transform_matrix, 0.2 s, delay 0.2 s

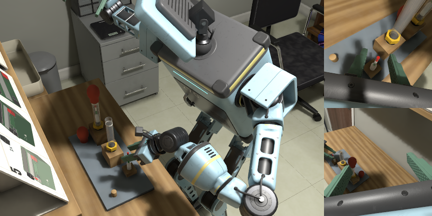R 335 -385 481, 81 41 -42, 57 -70 42, 110. L 449 -8 114, 37 -69 -62, -88 -48 1, 42. Base. Camera 936 715 1111, -49 -55 -67, -75 66 0
right matrix: 0.122 0.573 0.810 0.335 0.580 -0.704 0.411 -0.385 0.806 0.420 -0.418 0.481; gripper: 0.110
left matrix: 0.302 -0.878 0.370 0.449 -0.540 -0.478 -0.693 -0.008 0.786 0.009 -0.619 0.114; gripper: 0.042
base: 0.000 0.000 0.000

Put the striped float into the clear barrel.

right matrix: 0.122 0.573 0.810 0.335 0.579 -0.704 0.411 -0.385 0.806 0.419 -0.418 0.481
left matrix: 0.299 -0.878 0.373 0.449 -0.543 -0.479 -0.690 -0.009 0.784 0.003 -0.620 0.114; gripper: 0.001
